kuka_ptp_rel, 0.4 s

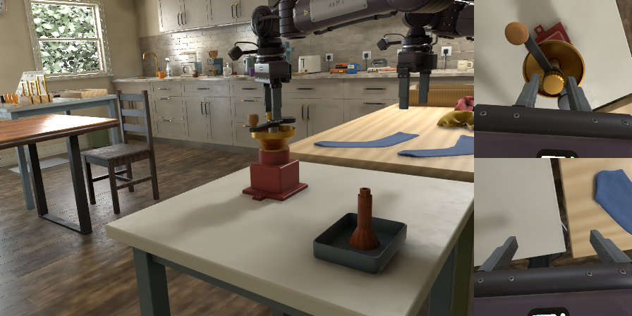R joints -4 -7 -1 107 -31 -104 30, 416 -154 996, 0 0 -100, 0 -100 0, 110. L joints 40 -7 -8 49 10 -89 60, 635 134 993, 0 0 -100, 86 -51 0, 40. Torso joints 944. Base. Camera 21 873 1127, 69 -68 -24, -71 -70 -6

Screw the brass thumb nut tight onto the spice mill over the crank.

L: PTP_REL {A1 0.35, A2 1.32, A3 1.27, A4 -0.32, A5 -14.93, A6 -0.02, A7 -17.88}
L: GRIP(20.6)
